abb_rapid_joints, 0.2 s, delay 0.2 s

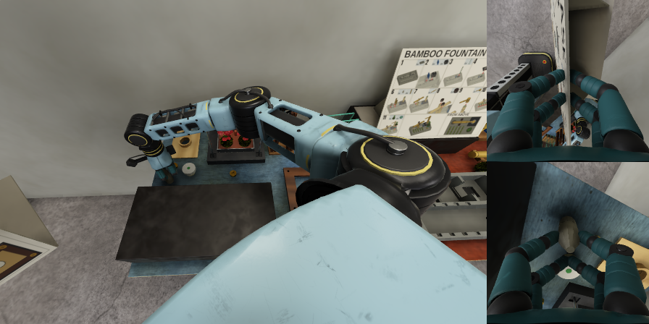R joints 73 13 -93 63 77 -76 66, 540 -57 60, 1 -1 -100, 97 -24 1, 20, tips 19 -17 130, 19 20 131, -19 6 126, -19 -5 127. L joints 152 54 -128 70 -64 116 10, 442 421 513, 0 0 -100, 100 0 0, 0, tips 19 4 130, 19 -10 129, -19 -9 130, -19 5 130. Torso joints 753. Base. Head -41 57. Camera 108 -44 640, 41 -36 -84, -65 -76 0
T_ROB_R: MoveAbsJ [72.8,12.9,-92.9,62.6,77.3,-76.3,65.9], vmax, fine, tool0;
T_ROB_R: g_MoveTo 20.2;
T_ROB_R: Set_thumb [19.1,-16.6,130.3];
T_ROB_R: Set_index [18.6,19.7,131.4];
T_ROB_R: Set_middle [-18.6,5.5,126.5];
T_ROB_R: Set_ring [-18.6,-4.9,126.5];
T_ROB_L: MoveAbsJ [152.5,53.7,-128.3,70.4,-63.6,115.5,10.4], vmax, fine, tool0;
T_ROB_L: g_MoveTo 0.0;
T_ROB_L: Set_thumb [18.6,4.3,129.8];
T_ROB_L: Set_index [18.6,-10.1,129.4];
T_ROB_L: Set_middle [-18.6,-8.5,129.8];
T_ROB_L: Set_ring [-18.6,5.4,129.8];
Set_torso [752.9];
Set_base [0.0,0.0,0.0];
Set_head [-40.7,56.8];

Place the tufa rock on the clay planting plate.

T_ROB_R: MoveAbsJ [73.9,14.0,-92.1,64.2,78.2,-77.8,65.4], vmax, fine, tool0;
T_ROB_R: g_MoveTo 5.6;
T_ROB_R: Set_thumb [19.0,5.3,120.2];
T_ROB_R: Set_index [18.6,-16.3,111.4];
T_ROB_R: Set_middle [-18.6,-13.4,114.5];
T_ROB_R: Set_ring [-18.6,14.1,114.6];
T_ROB_L: MoveAbsJ [152.5,53.7,-128.3,70.4,-63.6,115.6,10.5], vmax, fine, tool0;
T_ROB_L: Set_thumb [18.6,-2.4,126.7];
T_ROB_L: Set_index [18.6,4.4,121.8];
T_ROB_L: Set_middle [-18.6,9.5,119.8];
T_ROB_L: Set_ring [-18.6,-9.0,122.2];
Set_head [-40.6,56.8];
